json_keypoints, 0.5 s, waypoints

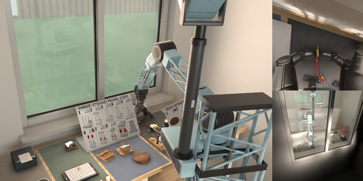R 760 205 4, 0 0 -100, 60 -80 0, 20, tips 0 -23 158, 30 124 158, 0 21 160, -30 125 157. Camera -957 645 1054, 89 -21 -40, -21 -98 4
{"arm": {"points": [759.3, 204.9, 123.5, 747.6, 220.7, 3.5, 771.8, 188.8, 3.6], "thumb": [0.0, -22.6, 157.8], "index": [30.3, 123.6, 158.0], "middle": [0.0, 20.6, 160.0], "ring": [-30.3, 124.7, 156.8]}}

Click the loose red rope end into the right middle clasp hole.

{"arm": {"points": [757.3, 202.5, 121.5, 748.6, 214.3, 1.4, 766.8, 190.3, 1.5], "thumb": [0.0, -18.1, 157.8], "index": [30.3, 124.6, 157.0], "middle": [0.0, 15.7, 160.1], "ring": [-30.3, 124.8, 156.7]}}
